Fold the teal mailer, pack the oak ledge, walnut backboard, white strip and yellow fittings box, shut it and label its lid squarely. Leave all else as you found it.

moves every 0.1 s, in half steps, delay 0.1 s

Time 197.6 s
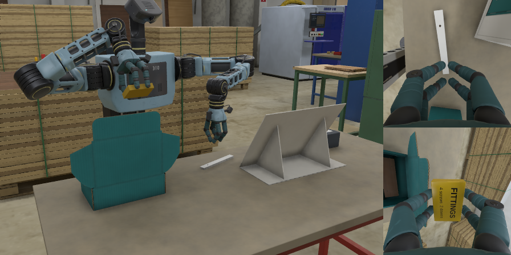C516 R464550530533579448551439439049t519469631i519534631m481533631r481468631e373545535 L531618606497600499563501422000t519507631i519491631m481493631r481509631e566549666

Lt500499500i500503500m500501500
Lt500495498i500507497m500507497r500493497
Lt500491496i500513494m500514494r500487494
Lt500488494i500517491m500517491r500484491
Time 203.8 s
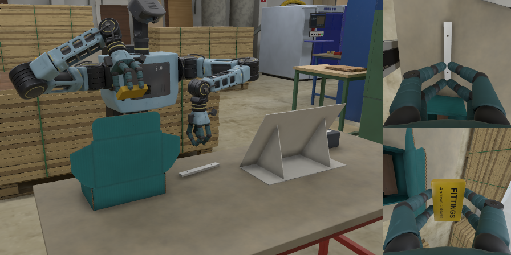C516 R451551524535579449548438438049t519469631i519534631m481533631r481468631e368545536 L505616590500600500561500421000t519507627i519493626m481493627r481506626e560549643

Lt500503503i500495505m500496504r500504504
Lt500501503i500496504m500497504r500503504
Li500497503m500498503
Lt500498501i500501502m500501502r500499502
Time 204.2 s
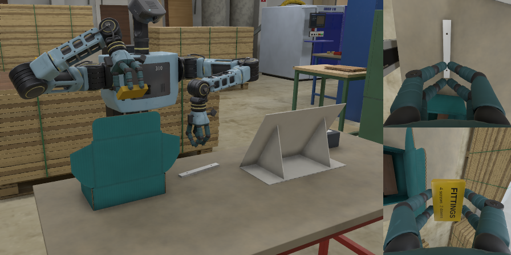C516 R452551524535579449548438438049t519469631i519534631m481533631r481468631e368545536 L505616590500600499561500421002t519508630i519490630m481491630r481509630e560549642

L501502503t500511501i500491501m500490501r500511501
L501514503t500521500i500479500m500478500r500522500
L502532505t500527500i500475500m500474500r500526500
L505556509
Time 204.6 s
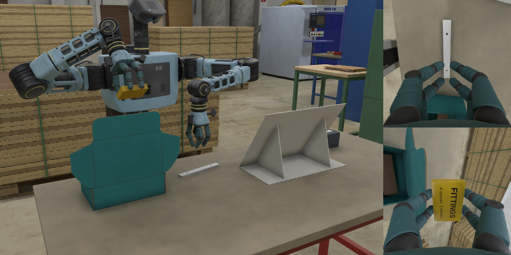C516 R452551524535579449548438438049t519469631i519534631m481533631r481468631e368545536 L505617590500600499561500421026t519521632i519479631m481479632r481521632e560550642

L507574510i500489500
L508580511
L507574510500500500500
L505556509
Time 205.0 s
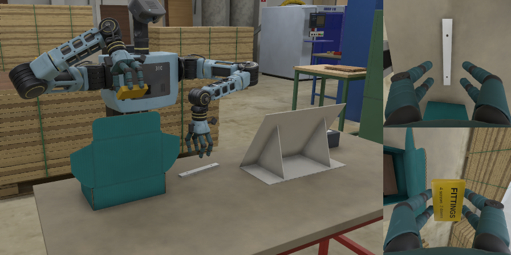C516 R452551524535579449548438438049t519469631i519534631m481533631r481468631e368545536 L506627591500600500561500421054t519536631i519465631m481465631r481535631e560555643

L501536507r500501500
L500518504
hold
hold
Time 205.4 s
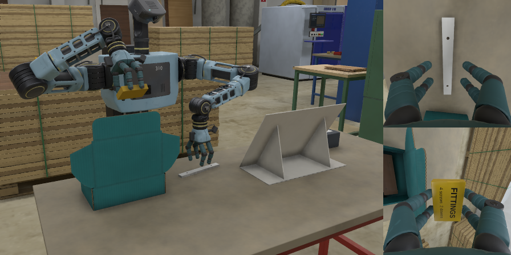C516 R452551524535579449548438438049t519469631i519534631m481533631r481468631e368545536 L506634592500600500561500421055t519536631i519464631m481464631r481536631e559558643

hold
L500512500t500495500i500505500m500505500r500495500
L498526499
L498542499t500495500i500505500m500505500r500495500
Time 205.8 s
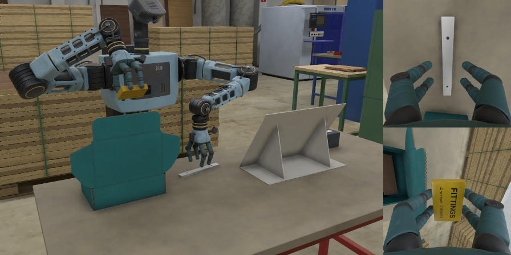C516 R452551524535579449548438438049t519469631i519534631m481533631r481468631e368545536 L506636591500600500561500421049t519533631i519467631m481467631r481533631e559559642

L497548501t500495500i500505500m500505500r500495500
L497544501t500495500i500505500m500505500r500495500
L497532501t500495500i500505500m500505500r500495500
L499518502t500495500i500506500m500506500r500495500
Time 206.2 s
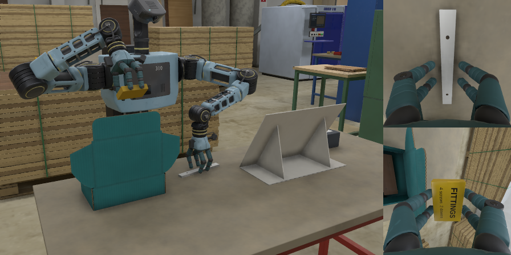C516 R452551524535579449548438438049t519469631i519534631m481533631r481468631e368545536 L506643591500600500561500421040t519528631i519471631m481471631r481528631e558562641

Rt500510499 Lt500495500i500506500m500506500r500495500
Lt500495500m500506500r500495500
Lt500494500i500506500m500506500r500495500
Lt500494500m500506500r500495500
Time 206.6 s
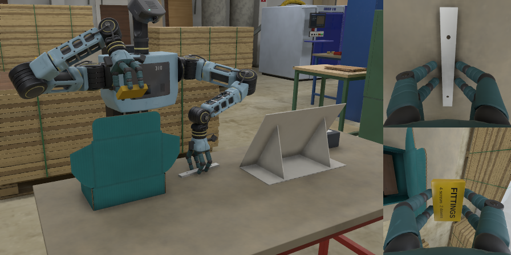C516 R451551524535579449548438438049t519469631i519534631m481533631r481468631e368545536 L506643591500600500561500421032t519522631i519474632m481477631r481523631e558563641

Lt500494500i500506500m500506500r500495500
Lt500494500i500506500m500506500r500495500
Lt500494500i500506500m500503500r500495500
Lt500499500i500507500m500501500r500499500
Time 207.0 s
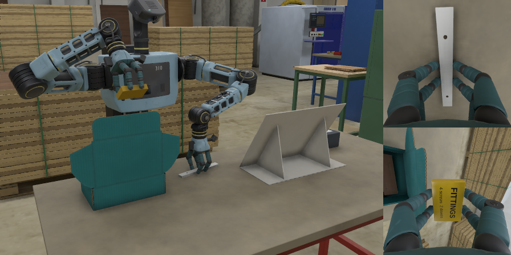C516 R451551524535579449548438438049t519469631i519534631m481533631r481468631e368545536 L506643591500600500561500421022t519516632i519478632m481480632r481518632e558563641

Lt500498499i500502499m500503499r500498499
Lt500495498i500508497m500508497r500493497
Lt500491497i500512496m500513496r500488496
Lt500490496i500515495m500516494r500485495
hold
Lt500491497m500515495r500487495
hold
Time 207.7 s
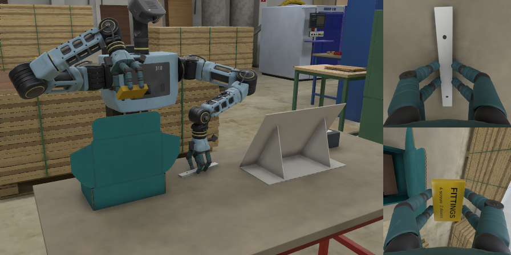C516 R452551524535579449548438438049t519469631i519534631m481533631r481468631e368545536 L506644591500600500561500421019t519515631i519480631m481481631r481516631e558563641

hold
L501494503e498492495
L501482503
L501468503
L499456502
L499460502
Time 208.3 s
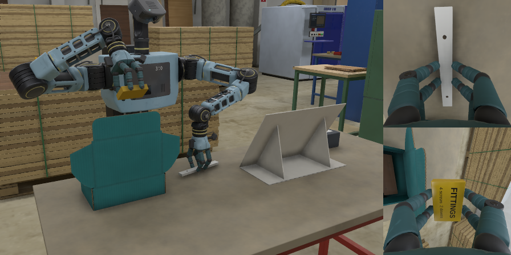C516 R452551524535579449548438437049t519469631i519534631m481533631r481468631e368545536 L506641591500600500561500421019t519515631i519480631m481481631r481516631e558561641

L499468502
L499482502
hold
hold
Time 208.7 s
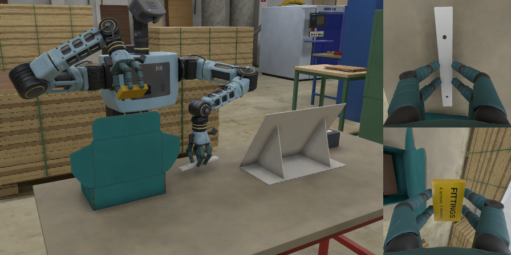C516 R452551524535579449548438438049t519469631i519534631m481533631r481468631e368545536 L506636591500600500561500421019t519515631i519480631m481481631r481516631e559559642

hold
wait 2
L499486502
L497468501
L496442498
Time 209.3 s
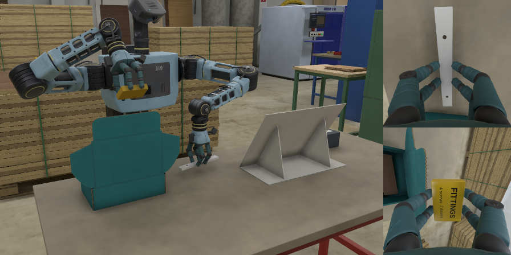C516 R452551524535579449548438438049t519469631i519534631m481533631r481468631e368545536 L506635591500600500561500421019t519515631i519480631m481481631r481516631e559559642

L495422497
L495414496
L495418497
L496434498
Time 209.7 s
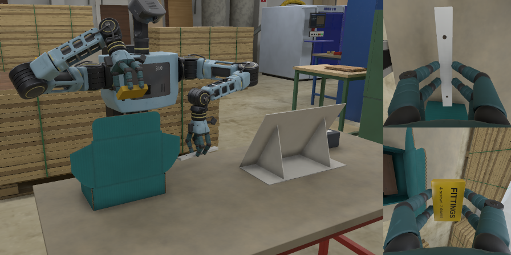C516 R452551524535579449548438438049t519469631i519534631m481533631r481468631e368545536 L505622590500600499561500421019t519515631i519480631m481481631r481516631e560553642

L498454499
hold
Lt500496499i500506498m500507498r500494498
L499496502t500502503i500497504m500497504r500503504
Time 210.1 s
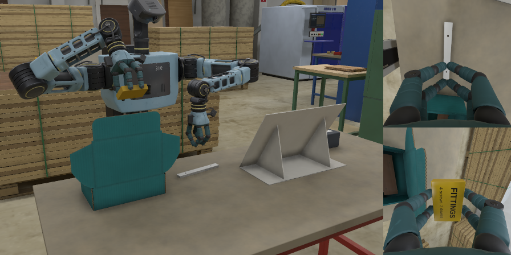C516 R452551524535579449548438438049t519469631i519534631m481533631r481468631e368545536 L505616590500600500561500421000t519507628i519492627m481493627r481506627e560550642

Lt500501503m500498504
Lt500500502i500498503m500499503r500502503
Lt500501501i500497501m500497501r500503501
L501508503t500517500i500486500m500484500r500516500
L501522503t500525500i500475500m500473500r500527500
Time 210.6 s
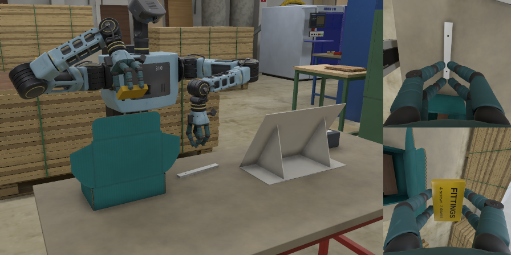C516 R452551524535579449548438438049t519469631i519534631m481533631r481468631e368545536 L505616590500600500561500421008t519511631i519487631m481488631r481512631e560550642

L502546505500502500500t500523500
L502568505500504500500t500515500i500485500
L502580505
L502580505500504500500
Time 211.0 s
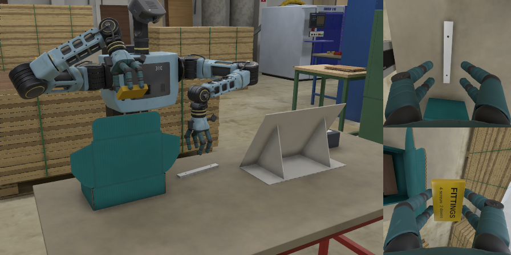C516 R452551524535579449548438438049t519469631i519534631m481533631r481468631e368545536 L505623590500600500560500420052t519534631i519466631m481466631r481535631e560553642

L502564505
L503546504
L501526503498502499500
L501512503
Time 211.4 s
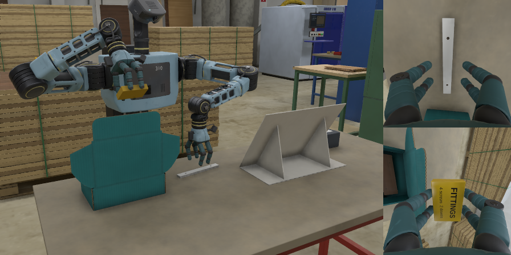C516 R452551524535579449548438438049t519469631i519534631m481533631r481468631e368545536 L506634590500600500559500419055t519536631i519464631m481464631r481536631e559559641

hold
hold
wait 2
L497512501t500498500i500502500m500502500r500498500
L497526501t500495500i500505500m500505500r500495500
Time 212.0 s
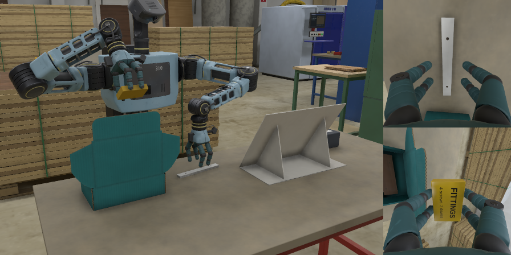C516 R452551524535579449548438438049t519469631i519534631m481533631r481468631e368545536 L506635590500600500558500419055t519536631i519464631m481464631r481536631e559559641

L496540500
L496546498t500495500i500505500m500505500r500495500
L498540499t500494500i500505500m500505500r500495500
L499532502i500505500m500505500r500495500
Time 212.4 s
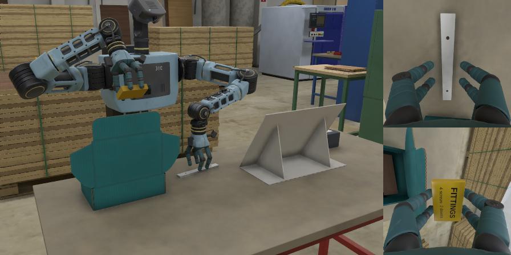C516 R452551524535579449548438438049t519469631i519534631m481533631r481468631e368545536 L505641590500600500559500419045t519530631i519469631m481469631r481531631e558563640

L499518502t500494500i500505500m500505500r500495500
Lt500494500i500505500m500505500r500495500
Lt500494500i500505500m500506500r500495500
Lt500494500i500505500r500495500
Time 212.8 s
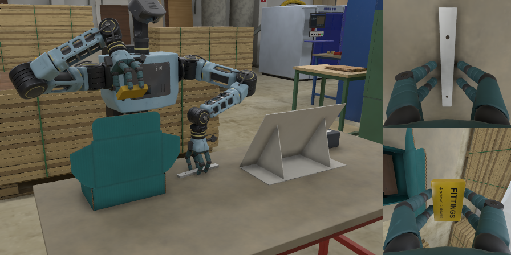C516 R452551524535579449548438438049t519469631i519534631m481533631r481468631e368545536 L505643590500600500558500419033t519524632i519475631m481473631r481526631e557564640

L501504503t500494500i500505500m500506500r500495500
Lt500494500i500505500m500506500r500495500
Lt500494500i500505500m500506500r500495500
Lt500493500i500505500m500506500r500495500
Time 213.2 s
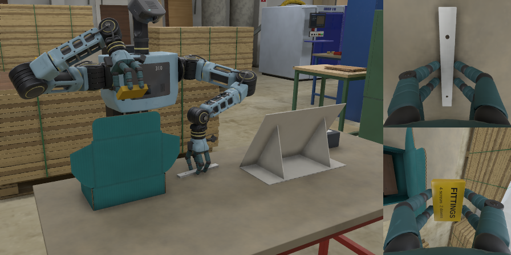C516 R452551524535579449548438438049t519469631i519534631m481533631r481468631e368545536 L505643590500600500558500419023t519519632i519480631m481478631r481520631e557564640

Lt500498499i500501500m500506500r500495500
Lt500497499i500503499m500502499r500498500
Lt500493497i500508497m500507497r500494497
Lt500490497i500513496m500511496r500488496
Lt500489496i500515495m500514495r500486495
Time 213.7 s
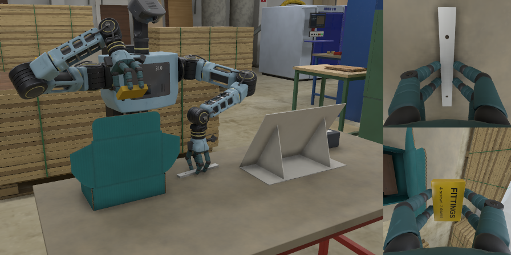C516 R452551524535579449548438438049t519469631i519534631m481533631r481468631e368545536 L505644590500600500558500419020t519517631i519481631m481481631r481518631e557564640

hold
Li500514495
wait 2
L501490503
L501474503e503482499
L501446503
L497420501
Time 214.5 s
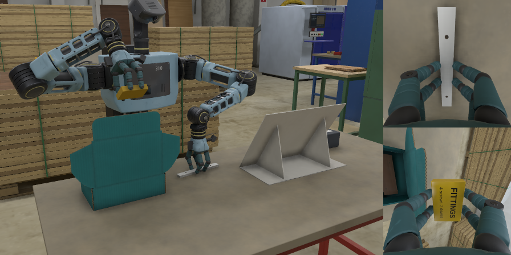C516 R452551524535579449548438438049t519469631i519534631m481533631r481468631e368545536 L505642590500600500559500419019t519517631i519482631m481482631r481517631e558562640

L489394495
L476380485500498500500
L453392465
L431418450502496501500
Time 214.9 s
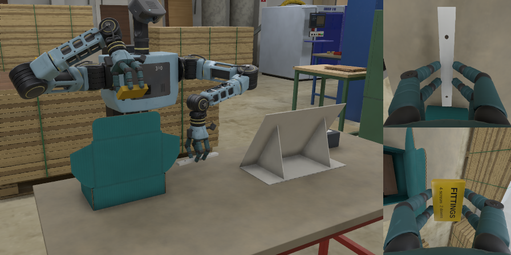C516 R452551524535579449548438438049t519469631i519534631m481533631r481468631e368545536 L503625588500600499559499419019t519517631i519482631m481482631r481517631e558555638

L424448445e451478415
L431468450500496500500
L450482466
L468488478
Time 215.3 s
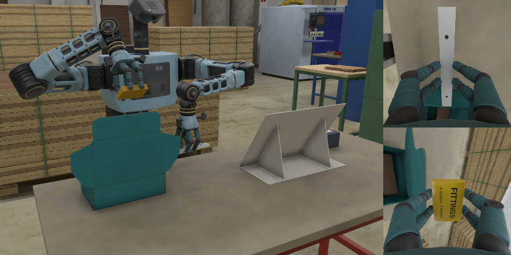C516 R452551524535579449548438437049t519469631i519534631m481533631r481468631e368545536 L493617581500600501560500420019t519517631i519482631m481482631r481517631e552552628

hold
hold
L497500501
hold
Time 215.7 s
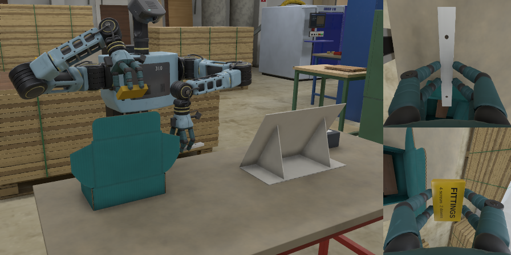C516 R452551524535579449548438438049t519469631i519534631m481533631r481468631e368545536 L489616578500600500561500421019t519517631i519482631m481482631r481517631e549551624

L499500502
hold
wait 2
L503498504
R502498505
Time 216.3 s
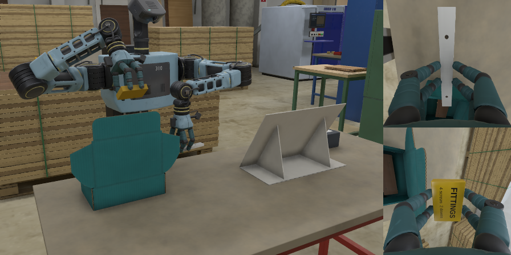C516 R452551524535579449548438438049t519469631i519534631m481533631r481468631e368545536 L489616577500600500561500421019t519517631i519482631m481482631r481517631e549552624

hold
hold
L500500504
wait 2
B498497499
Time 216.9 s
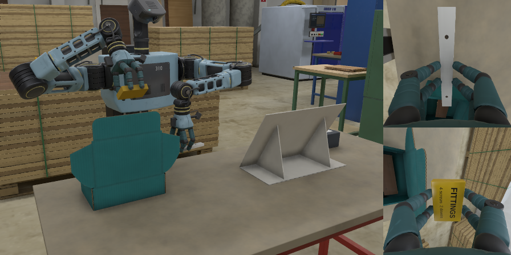C516 R452551524535579449548438438049t519469631i519534631m481533631r481468631e368545536 L489616578500600500561500421019t519517631i519482631m481482631r481517631e549552624

B494488494
B487476488
B481464482
L487496499501500498500t500491497r500487495 B475454478
